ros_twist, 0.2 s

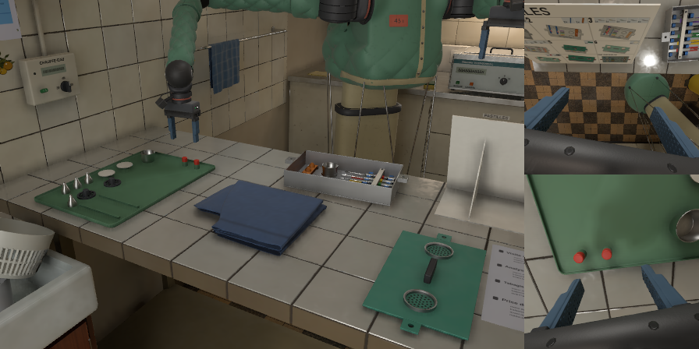R 239 -817 101, 0 1 -100, -59 -81 -1, 78. L 657 4 397, 0 0 -100, -81 -59 0, 110. Base. Camera 1707 -849 589, -90 18 -40, 20 98 0

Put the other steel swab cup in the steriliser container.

right_twist: {linear: {x: -0.109, y: -0.254, z: -0.036}, angular: {x: 0.00, y: 0.00, z: 0.00}}
right_gripper: {position: 0.078}
left_twist: {linear: {x: 0.000, y: 0.000, z: 0.000}, angular: {x: 0.00, y: 0.00, z: 0.00}}
left_gripper: {position: 0.110}
cmd_vel: {linear: {x: 0.000, y: 0.000}, angular: {z: 0.00}}
